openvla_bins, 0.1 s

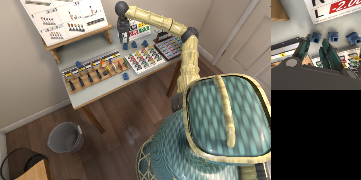R -80 -380 1092, 2 52 86, 100 7 -6, 35. Base. Camera 817, -1 -51 -86

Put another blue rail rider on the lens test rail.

128 129 133 128 128 128 79 128 128 128
